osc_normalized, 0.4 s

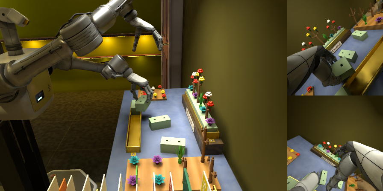R 648 67 380, 0 0 -100, 100 0 0, 104, tips 9 -10 133, 25 112 135, 7 113 135, -11 113 131. L 614 69 106, 12 -3 -99, -94 32 -12, 46, tips 13 -18 134, 26 -81 135, 7 -81 136, -11 -46 60. Base. Camera 640 -918 586, -2 91 -42, 100 0 -5

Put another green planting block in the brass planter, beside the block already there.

[0.000, -0.002, 0.000, 0.000, 0.000, 0.000, -1.00, 0.000, 0.000, 0.000, 0.000, 0.000, 0.000, 0.000, 0.000, 0.000, 0.000, 0.000, 0.000, -0.225, -0.142, -0.029, -0.021, -0.033, 0.402, 0.40, 0.000, 0.000, 0.000, 0.000, 0.000, 0.000, 0.000, 0.000, 0.000, 0.000, 0.000, 0.000, 0.000, 0.000, 0.000]
